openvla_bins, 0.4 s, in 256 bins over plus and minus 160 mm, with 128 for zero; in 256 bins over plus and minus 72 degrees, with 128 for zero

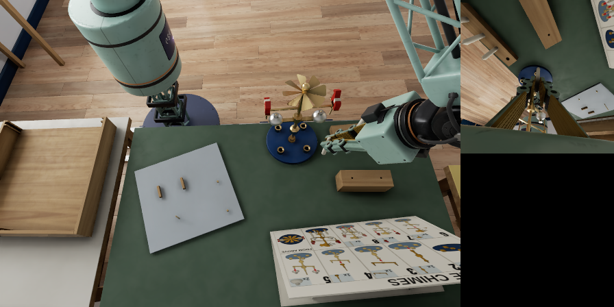R 280 -29 708, -25 10 96, -65 72 -24, 11. Camera 1602, -10 -41 -91

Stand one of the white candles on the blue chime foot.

106 113 141 132 135 151 11
